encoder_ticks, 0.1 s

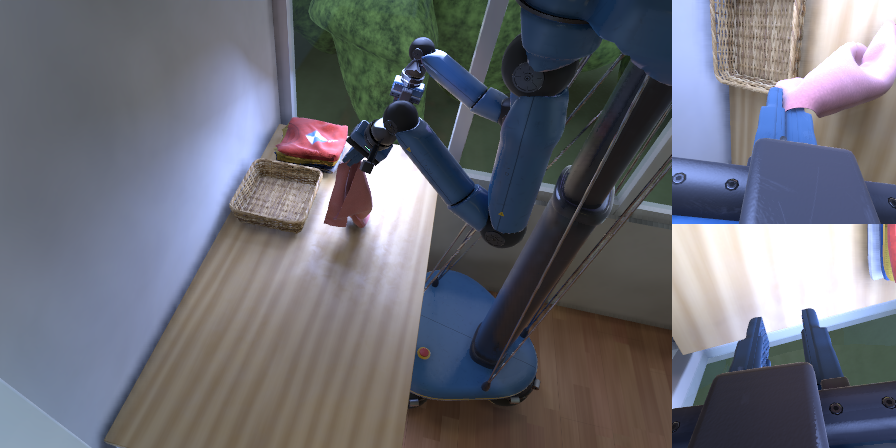R joints 6 -3 115 9 -105 -106, 439 -217 177, 14 14 -98, 96 22 17, 31. L joints -7 -14 141 3 -92 -79, 426 161 286, 55 -12 -82, -83 -10 -54, 5. Torso joints 788. Base. Camera 62 968 1036, 29 -59 -75, -88 -47 3
2114,2019,3358,2154,854,840,31,1971,1885,3649,2086,1002,1153,5,788,0,0,2048

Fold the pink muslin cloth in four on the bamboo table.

2114,2019,3357,2154,854,840,31,2000,1886,3672,2087,1003,1135,0,788,0,0,2048
